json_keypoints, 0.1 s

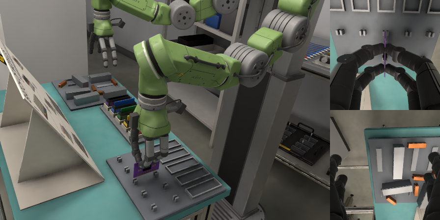R 451 -333 97, 0 0 -100, 0 100 0, 126, tips 18 -74 147, 18 74 147, -18 74 147, -18 -74 147. L 585 252 76, 0 0 -100, 2 100 0, 0, tips 19 6 146, 18 -6 146, -18 -6 146, -18 6 146. Base. Camera 890 718 542, -51 -70 -51, -84 54 10
{"right": {"points": [451.5, -333.4, 217.5, 451.2, -406.4, 97.4, 451.2, -260.3, 97.5], "thumb": [18.4, -73.8, 146.7], "index": [18.4, 73.7, 146.7], "middle": [-18.4, 73.7, 146.7], "ring": [-18.4, -73.7, 146.7]}, "left": {"points": [585.1, 251.2, 195.8, 585.1, 261.6, 75.9, 584.8, 241.6, 75.8], "thumb": [18.5, 5.5, 146.0], "index": [18.4, -6.3, 146.0], "middle": [-18.4, -5.9, 145.7], "ring": [-18.4, 6.0, 145.7]}, "base": [0.0, 0.0, 0.000]}

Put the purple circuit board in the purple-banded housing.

{"right": {"points": [451.4, -333.5, 217.6, 451.1, -406.3, 97.5, 451.1, -260.2, 97.7]}, "left": {"points": [580.5, 231.7, 226.9, 580.3, 242.3, 107.0, 579.9, 221.9, 106.9], "thumb": [18.5, -24.1, 125.4], "index": [18.4, 34.4, 114.3], "middle": [-18.4, 33.8, 114.1], "ring": [-18.4, -33.7, 114.2]}, "base": [-0.1, 0.1, 0.000]}
